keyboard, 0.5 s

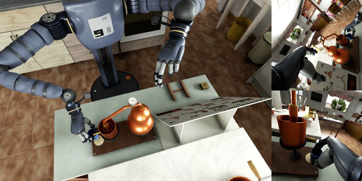R -232 755 199, 45 86 -24, 0 -27 -96, 37, tips 15 20 124, 24 73 125, 7 73 125, -10 42 56, -22 41 51. L 101 455 331, 8 93 -36, 55 26 79, 90, tips 15 6 124, 24 -99 126, 7 -99 125, -10 -40 66, -21 -39 59. Camera 834, -2 86 51, 100 2 0

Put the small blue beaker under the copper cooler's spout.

R> d16 f6 s15 x15
